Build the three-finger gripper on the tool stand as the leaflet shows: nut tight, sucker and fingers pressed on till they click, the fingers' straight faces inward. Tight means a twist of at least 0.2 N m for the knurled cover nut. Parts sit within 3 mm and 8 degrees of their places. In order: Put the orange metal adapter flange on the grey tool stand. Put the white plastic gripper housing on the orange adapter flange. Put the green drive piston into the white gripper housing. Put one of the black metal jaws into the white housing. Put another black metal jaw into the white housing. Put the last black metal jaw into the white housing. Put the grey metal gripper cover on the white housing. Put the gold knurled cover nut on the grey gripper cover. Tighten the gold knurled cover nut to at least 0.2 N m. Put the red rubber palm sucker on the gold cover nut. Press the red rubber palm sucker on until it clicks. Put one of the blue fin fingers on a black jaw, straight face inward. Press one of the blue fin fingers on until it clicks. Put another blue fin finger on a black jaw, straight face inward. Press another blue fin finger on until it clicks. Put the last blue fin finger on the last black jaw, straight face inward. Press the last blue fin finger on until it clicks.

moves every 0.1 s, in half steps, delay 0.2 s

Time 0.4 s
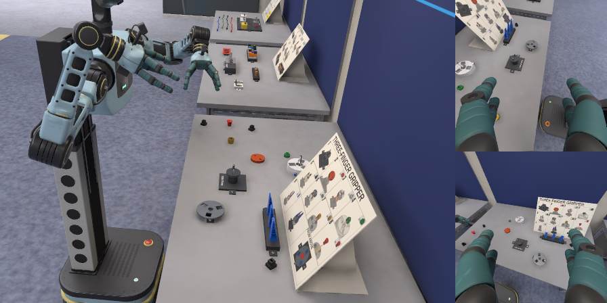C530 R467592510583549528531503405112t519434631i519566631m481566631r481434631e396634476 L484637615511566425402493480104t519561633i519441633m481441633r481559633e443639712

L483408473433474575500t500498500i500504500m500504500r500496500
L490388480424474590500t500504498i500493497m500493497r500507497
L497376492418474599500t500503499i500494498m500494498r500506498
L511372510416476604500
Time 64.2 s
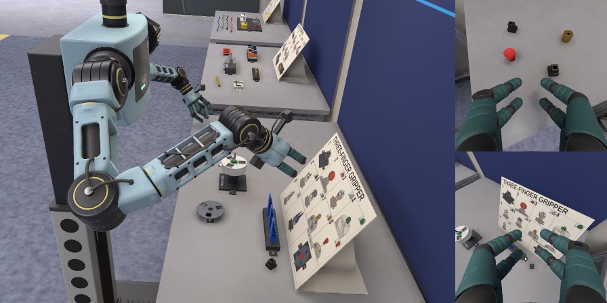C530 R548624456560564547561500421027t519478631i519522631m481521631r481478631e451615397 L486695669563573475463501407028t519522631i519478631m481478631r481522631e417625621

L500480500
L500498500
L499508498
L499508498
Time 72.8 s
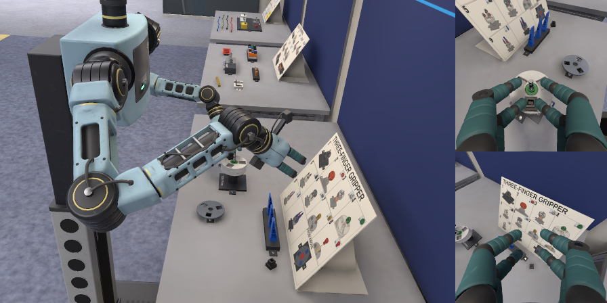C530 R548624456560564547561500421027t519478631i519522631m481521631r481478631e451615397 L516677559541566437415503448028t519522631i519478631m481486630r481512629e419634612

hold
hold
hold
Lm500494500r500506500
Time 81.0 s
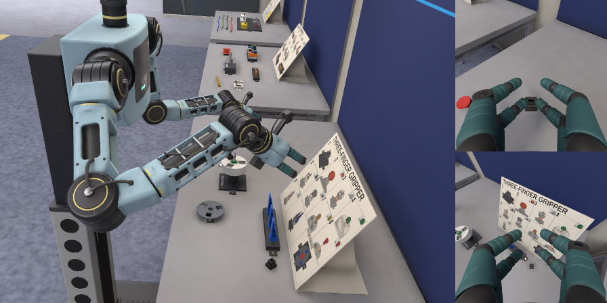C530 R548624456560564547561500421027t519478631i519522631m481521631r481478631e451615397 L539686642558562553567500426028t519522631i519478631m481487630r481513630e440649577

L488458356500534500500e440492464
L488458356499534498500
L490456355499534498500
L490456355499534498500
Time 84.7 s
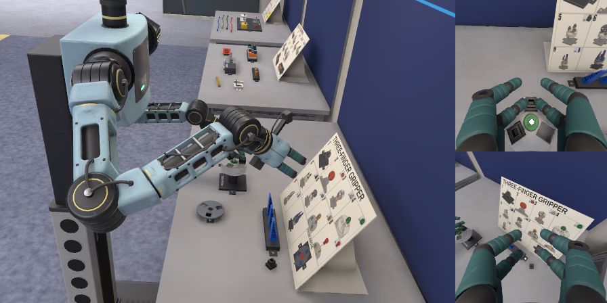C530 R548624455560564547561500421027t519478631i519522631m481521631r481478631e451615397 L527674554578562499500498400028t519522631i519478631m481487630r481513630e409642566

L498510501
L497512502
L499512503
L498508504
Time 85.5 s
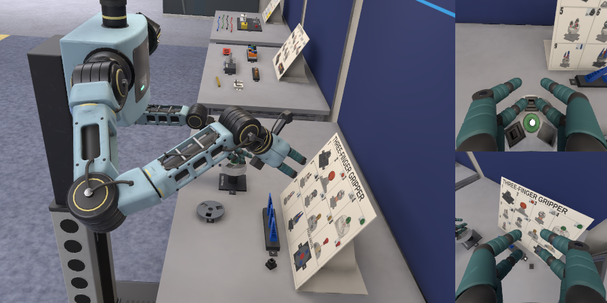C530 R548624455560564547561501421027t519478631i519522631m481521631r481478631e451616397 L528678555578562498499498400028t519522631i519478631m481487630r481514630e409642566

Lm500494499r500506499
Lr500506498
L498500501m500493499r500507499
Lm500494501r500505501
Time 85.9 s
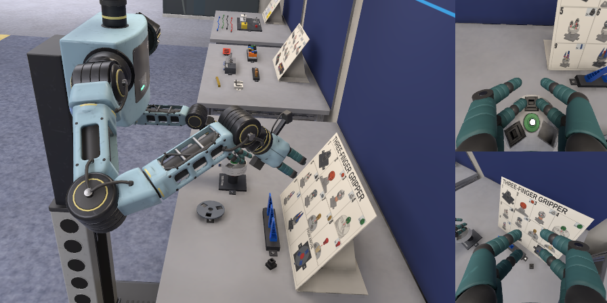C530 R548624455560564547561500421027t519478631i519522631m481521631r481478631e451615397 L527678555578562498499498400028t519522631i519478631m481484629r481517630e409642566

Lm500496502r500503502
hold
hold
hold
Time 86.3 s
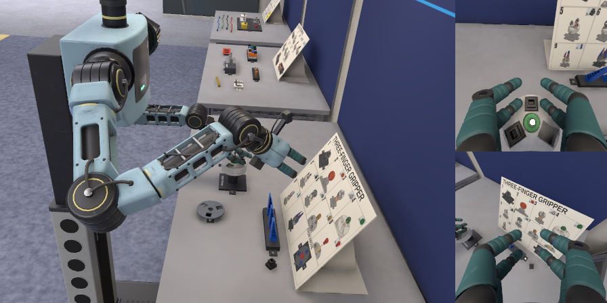C530 R548624455560564547561500421027t519478631i519522631m481521631r481478631e451615397 L528678554578562499499498400028t519522631i519478631m481477630r481523630e409642566

R497508502 L497490502t500505500i500495500m500496501r500504501
R497522502 L498476504
R498546501 L501456506499498498500
R497570499 L505442511499496498500m500498500r500502500e506502499
R497600499 L508440528500492496500e510504501
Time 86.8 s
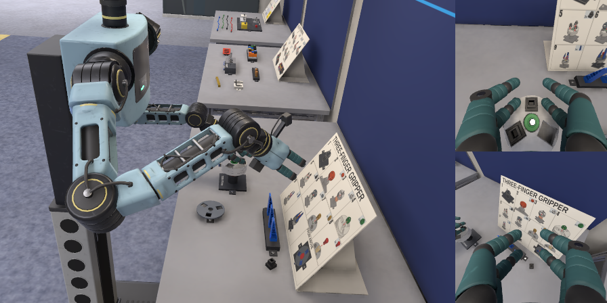C530 R548626455560564547561500421027t519478631i519522631m481521631r481478631e451616397 L527676555578562499499498400035t519526631i519474631m481475631r481526631e408642566

R494622499 L510448550500488496500e510504508
R496638500 L503466581501488497500e504504528
R494644501 L493480606502490499500
R493646500 L481494628502492503500
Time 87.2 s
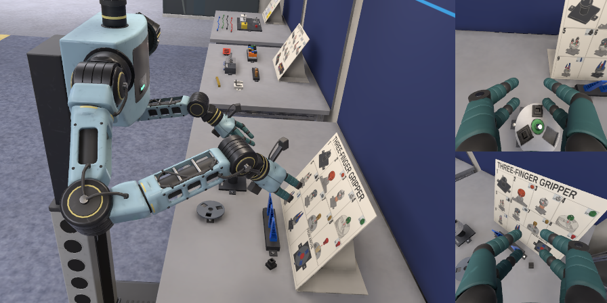C530 R548643455560564548561501421027t519478631i519522631m481521631r481478631e446620400 L529666560579561502504498400038t519527631i519473631m481473631r481527631e410643566

R493644500 L472500640501492506500
R494632499497502499500 L471504646500488507500e482484580
R496618498 L473502642500486507500
R497596499 L476502631501486506500
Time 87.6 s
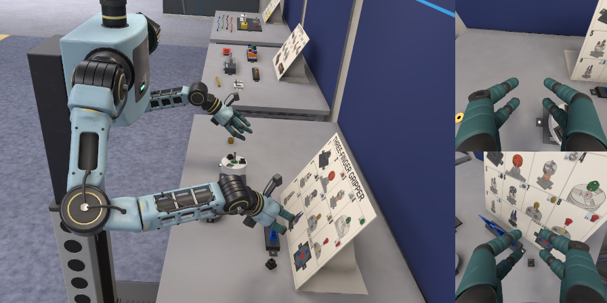C530 R548668455560564548562501421027t519478631i519522631m481521631r481478631e442627405 L526665581578563506509499400038t519527631i519473631m481473631r481527631e408642576

R497578499500502500500 L478502615501488506500
R497552499500502500500 L479502595500490504500
R497532499 L482502577500492504500
R497516499 L487502555
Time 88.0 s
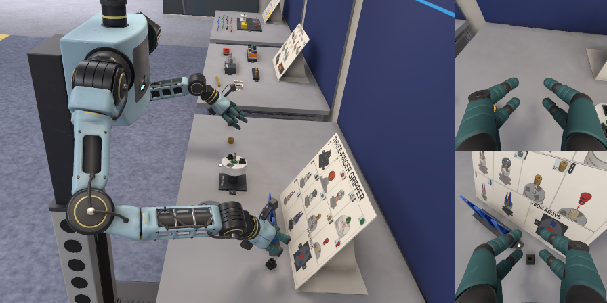C530 R547684455561564547561501421027t519478631i519522631m481521631r481478631e442632410 L522666603575566511516499401038t519527631i519473631m481473631r481527631e406639588

R497508499 L492500536501496502500e497492521
L494500518e499496513
hold
hold
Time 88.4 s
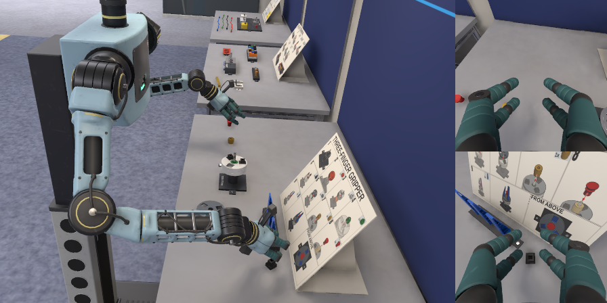C530 R547687454561564547561500420027t519478631i519522631m481521631r481478631e442633411 L520666612573567513519499402038t519527631i519473631m481473631r481527631e405637593

hold
L498500501
hold
R498502501
R498506501
R498514501
R499524503
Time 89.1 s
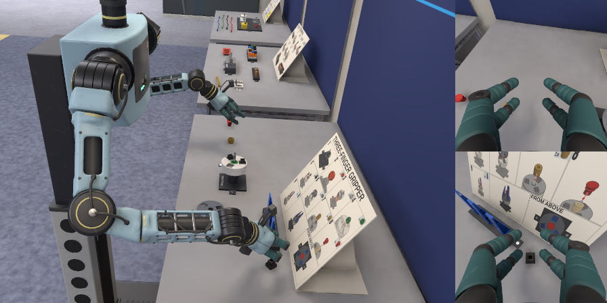C530 R547688454561564546560500420027t519478631i519522631m481521631r481478631e442633411 L520667612573567514519499402038t519527631i519473631m481473631r481527631e405637594

R498532504
R498536504
R497534502
R498530501
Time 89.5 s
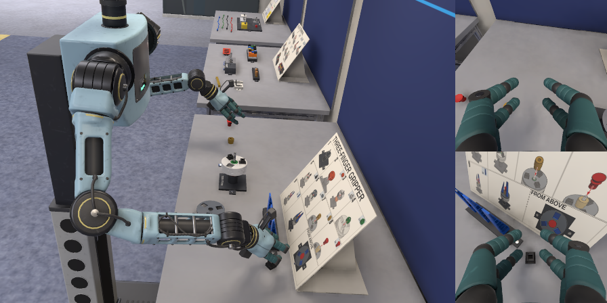C530 R547691455561564547560500420027t519478631i519522631m481521631r481478631e442634413 L520666612573567514519499402038t519527631i519473631m481473631r481527631e405637594

R497522499
R497516499
hold
R498504501
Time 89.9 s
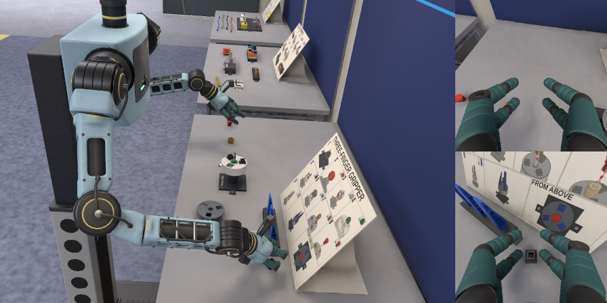C530 R547697455561564547561500420027t519478631i519522631m481521631r481478631e443636415 L520667612573567514519499402038t519527631i519473631m481473631r481527631e405637594

hold
hold
hold
Rm500491500r500508500
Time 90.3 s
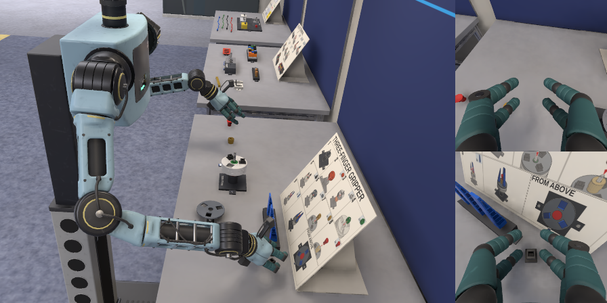C530 R547698455561564547561500420027t519478631i519522631m481521631r481478631e443636415 L520667612573567514519499402038t519527631i519473631m481473631r481527631e405637594

Rm500488497r500512497
Rm500488497r500512497
Rm500487496r500512496
Rm500487495r500512496
Rm500487494r500513494
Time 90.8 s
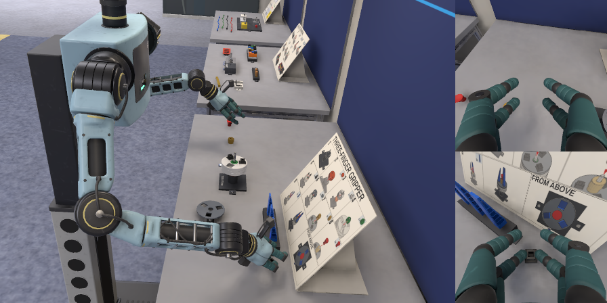C530 R547698455561564547560500420027t519478631i519522631m481513630r481486630e443636415 L520667612573567514519499402038t519527631i519473631m481473631r481527631e405637594

hold
hold
Rr500513495
hold
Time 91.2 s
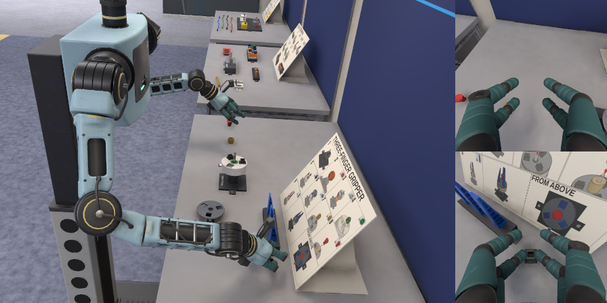C530 R547698455561564547560500420027t519478631i519522631m481512630r481486630e443636415 L520667612573567514519499402038t519527631i519473631m481473631r481527631e405637594

hold
R498488501
R493478504
R479466515498496501500
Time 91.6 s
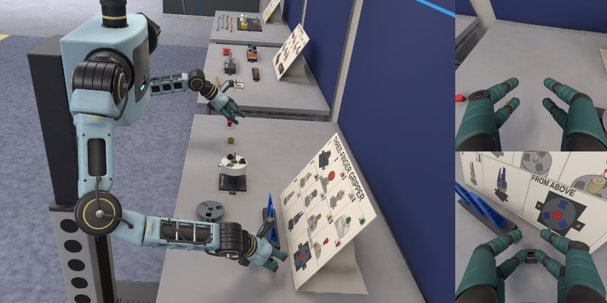C530 R547698455561564547560500420027t519478631i519522631m481512630r481486630e443636415 L520667612573567514519499402038t519527631i519473631m481473631r481527631e405637594

R461460532498492501500
R436460556498488501500
R418462580498484501500
R411464603499482503500
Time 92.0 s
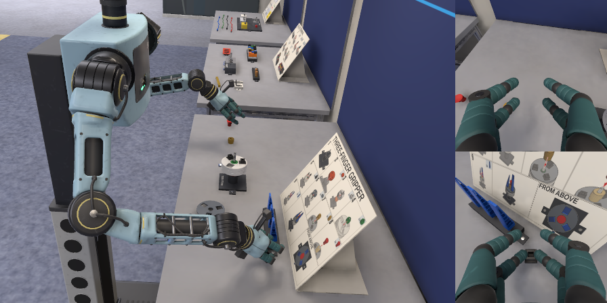C530 R543693458559565547562500422027t519478631i519522631m481512630r481486630e441635413 L520667612573567514519499402038t519527631i519473631m481473631r481527631e405637594

R414466620499480503500
R429466632499480503500
R443466639498482501500
R460464643500482500500
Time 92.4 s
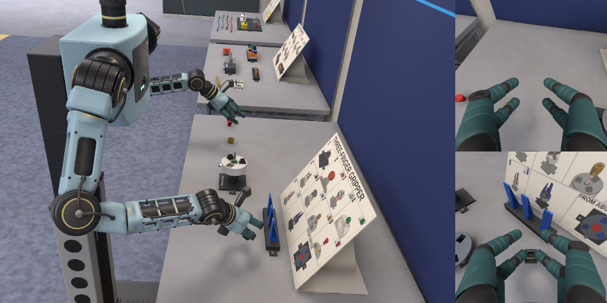C530 R529687475554566552570500428027t519478631i519522631m481512630r481486630e433635413 L520666612573567514519499402038t519527631i519473631m481473631r481527631e405637594

R468462645502484499500
R473460646503484498500
R474460648503484498500
R478458646503484498500
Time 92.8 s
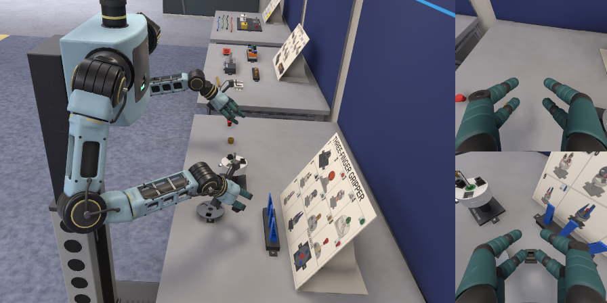C530 R522681500548567557577500436027t519478631i519522631m481512629r481486630e432641424 L520666612573567514519499402038t519527631i519473631m481473631r481527631e405637594

R480456645503486498500e535526589
R481458639503486498500
R486460632503486498500
R488466616503488501500
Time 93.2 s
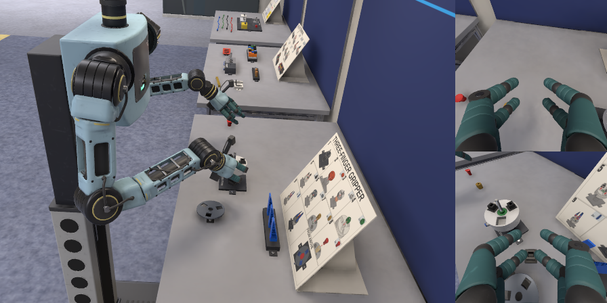C530 R518674525544565562582500442027t519478631i519522631m481512629r481486630e436647439 L520667613573567514519499402038t519527631i519473631m481473631r481527631e405637594

R490474598503490501500
R492492574501492502500
R494508551500494500500
R497518525
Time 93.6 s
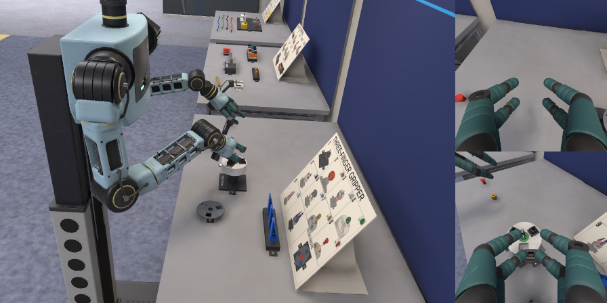C530 R516669544540564565585500448027t519478631i519522631m481512629r481486630e442649453 L520667613573567514519499402038t519527631i519473631m481473631r481527631e405637594

R498520508502498499500
R497514499
hold
R499502498
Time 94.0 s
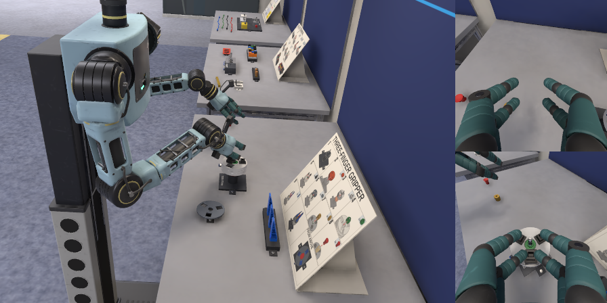C530 R516672550538564566586500450027t519478631i519522631m481512629r481486630e443649458 L520667613573567514519499402038t519527631i519473631m481473631r481527631e405637594

hold
R499500498
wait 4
R499500494
hold
hold
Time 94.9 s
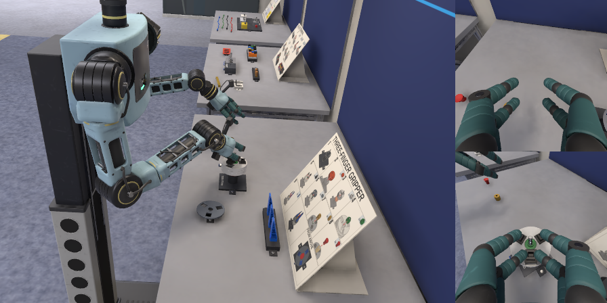C530 R516673550538564566587500450027t519478631i519522631m481512629r481486630e443649458 L520667613573567514519499402038t519527631i519473631m481473631r481527631e405637594

hold
hold
R499500498
R499504498500498500500
R497508499502498499500
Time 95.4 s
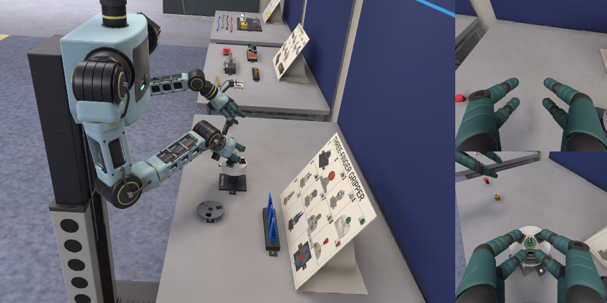C530 R516673549538564566587500450027t519478631i519522631m481512629r481486630e443649457 L520667613573567514519499402038t519527631i519473631m481473631r481527631e405637594

R496510498502496499500
R496512498
R499512498
R499512498
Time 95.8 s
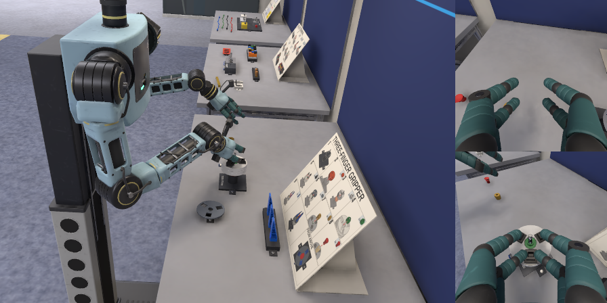C530 R516674549538564567587500451027t519478631i519522631m481512629r481486630e443649457 L520667613573567514519499402038t519527631i519473631m481473631r481527631e405637594

R499512498
R499512498
R498516497
R499510498
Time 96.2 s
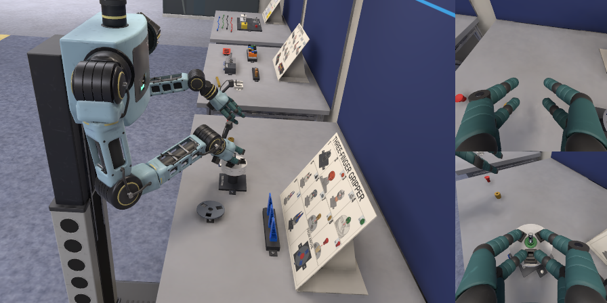C530 R516676549537564568587500452027t519478631i519522631m481512629r481486630e443649456 L520667613573567514519499402038t519527631i519473631m481473631r481527631e405637594

hold
hold
hold
Rm500507499r500493499
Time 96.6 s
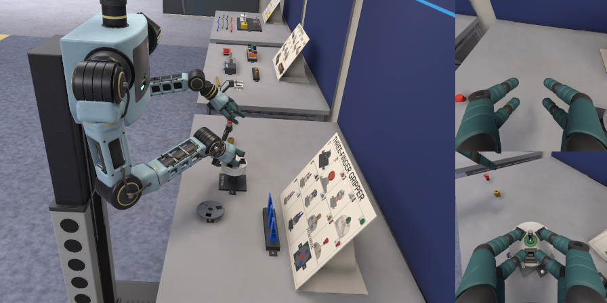C530 R516678549537563568587500452027t519478631i519522631m481512629r481486630e443649456 L520667613573567514519499402038t519527631i519473631m481473631r481527631e405637594

Rm500506498r500494498
hold
Rm500508500r500491500
Rm500506502r500495502
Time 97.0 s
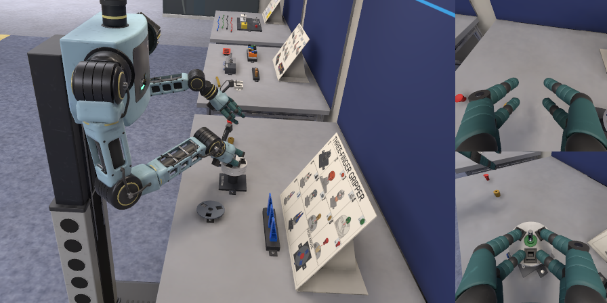C530 R516678549537564568587500452027t519478631i519522631m481516628r481482629e443649456 L520667613573567514519499402038t519527631i519473631m481473631r481527631e405637594

Rm500504503r500497502
Rr500500502
hold
Rm500500501
hold
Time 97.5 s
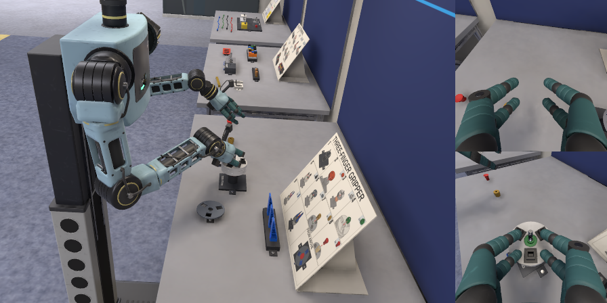C530 R516678549537563568587500452027t519478631i519522631m481523630r481477631e443649456 L520667613573567514519499402038t519527631i519473631m481473631r481527631e405637594

hold
R498488497t500487500i500513499m500512500r500488500
R498478497t500475500i500525499m500524500r500477500
R496468490t500467500i500535500m500534500r500466500
R490470480t500469500i500532500m500532500r500468500
R482488459500498500500
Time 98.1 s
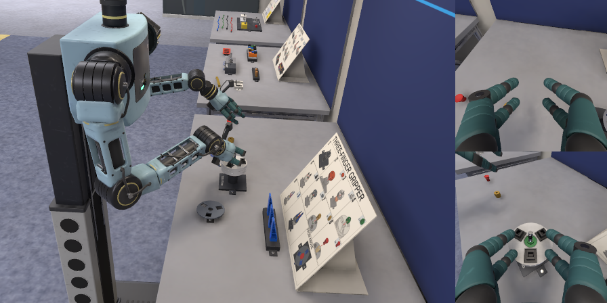C530 R516676549537563568587500452057t519462631i519536631m481536632r481464631e443649456 L520667613573567514519499402038t519527631i519473631m481473631r481527631e405637594

R474510436500496500500
R465532406500494500500i500505499e470490406
R459542384500494500500
R454540373498494501500
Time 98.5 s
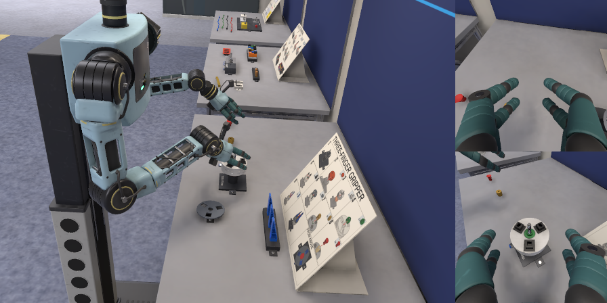C530 R513675542536564568588500453108t519437631i519562632m481562631r481438631e441649452 L520667613573567514519499402038t519527631i519473631m481473631r481527631e405637594

R455534375498494501500
R458524387498494501500
R465520406500494500500
R475524433
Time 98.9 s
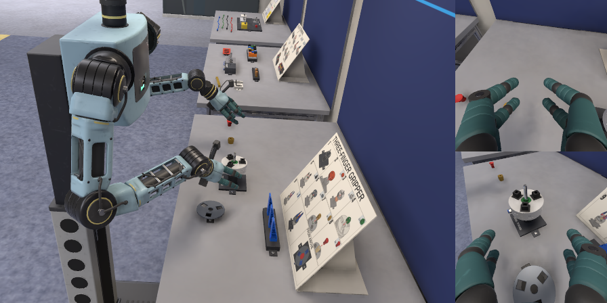C530 R506681521534564569590500456110t519437631i519563631m481563631r481437631e434645432 L520667612573567514519499402038t519527631i519473631m481473631r481527631e405637594

R485532457
R491532478
R496526490
R498518497
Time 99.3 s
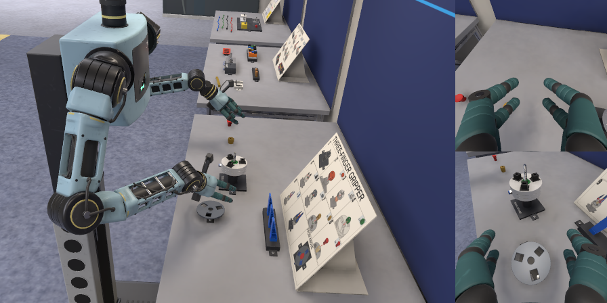C530 R502685510533564570591500458110t519437631i519563631m481563631r481437631e430638419 L520666612573567514519499402038t519527631i519473631m481473631r481527631e405637594

hold
hold
hold
hold
